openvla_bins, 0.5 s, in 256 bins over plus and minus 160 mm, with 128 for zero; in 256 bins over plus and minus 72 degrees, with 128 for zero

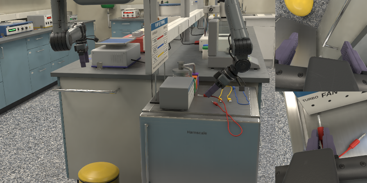R 335 9 1724, -62 66 43, 33 -27 90, 12. L -316 -172 2197, 11 94 33, 6 -34 94, 94. Base. Camera 562, -3 -96 -27

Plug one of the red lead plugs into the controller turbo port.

116 134 128 128 121 126 0 128 128 128 128 128 128 255 128 128 128
